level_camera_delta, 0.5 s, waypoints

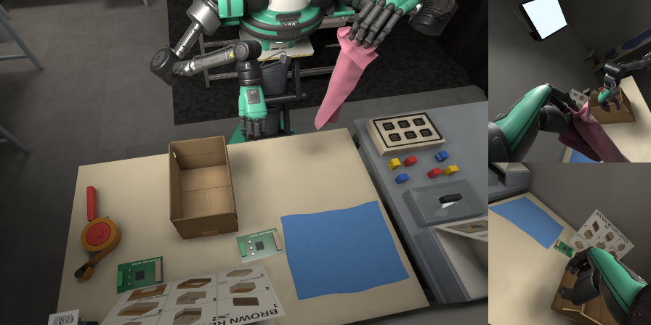R 41 656 514, -1 100 0, 16 0 -99, 34, tips 15 22 124, 21 71 125, 4 71 125, -12 71 122, -27 74 109. L 274 400 579, -41 87 -28, 71 50 50, 0, tips 17 -48 121, 29 -56 125, 4 -55 125, -13 -51 122, -28 -53 109. Base. Camera 1711, 0 86 51, 100 0 0

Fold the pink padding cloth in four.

R507501501501501489500t500500500i500500500m500500500r500500500l500500500 L501494497499500501500t503472482i491517492m501510495r500499500l500500500 B500500500
